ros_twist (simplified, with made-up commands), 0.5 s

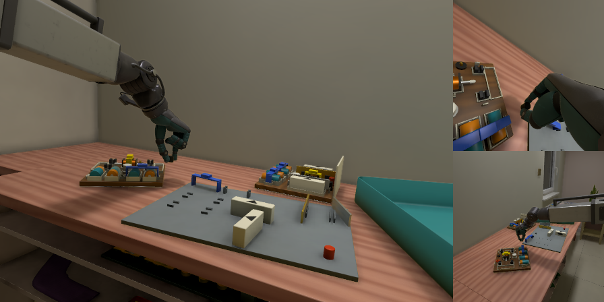R 754 -261 76, -1 -1 -100, 80 -60 -1, 0, tips 15 37 122, 16 63 122, 7 33 70, -8 29 65, -17 31 57. Base. Camera -6 -466 244, 98 7 -18, 8 -99 6

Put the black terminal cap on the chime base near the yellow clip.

twist: {linear: {x: 0.176, y: 0.190, z: 0.001}, angular: {x: 0.00, y: -0.01, z: -0.22}}
gripper: {position: 0.000}
thumb: {thumb_x: 0.000, thumb_y: 0.000, thumb_z: 0.000}
index: {index_x: 0.000, index_y: 0.000, index_z: 0.000}
middle: {middle_x: 0.000, middle_y: 0.000, middle_z: 0.000}
ring: {ring_x: 0.000, ring_y: 0.000, ring_z: 0.000}
little: {little_x: 0.000, little_y: 0.000, little_z: 0.000}
cmd_vel: {linear: {x: 0.000, y: 0.000}, angular: {z: 0.000}}
